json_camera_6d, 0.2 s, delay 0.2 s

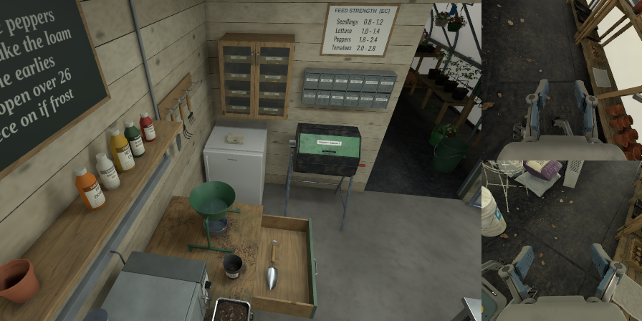R 2887 -4826 8745, 25 92 -31, -86 6 -50, 96. L 3227 -4800 8709, -51 83 -21, -85 -53 -3, 48. Base. Camera 2193, -1 -80 -60
{"right": {"position": [2.887, -4.826, 8.745], "rotation": [0.437, -0.395, -0.808, -0.864, 0.065, -0.499], "gripper": 0.096}, "left": {"position": [3.227, -4.800, 8.709], "rotation": [0.135, -0.160, -0.978, -0.849, -0.527, -0.031], "gripper": 0.048}, "base": [0.000, 0.000, 0.000]}

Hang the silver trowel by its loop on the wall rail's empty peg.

{"right": {"position": [2.889, -4.827, 8.745], "rotation": [0.439, -0.394, -0.807, -0.864, 0.062, -0.500], "gripper": 0.096}, "left": {"position": [3.229, -4.801, 8.709], "rotation": [0.137, -0.161, -0.978, -0.848, -0.529, -0.032], "gripper": 0.048}, "base": [0.027, 0.000, 0.000]}
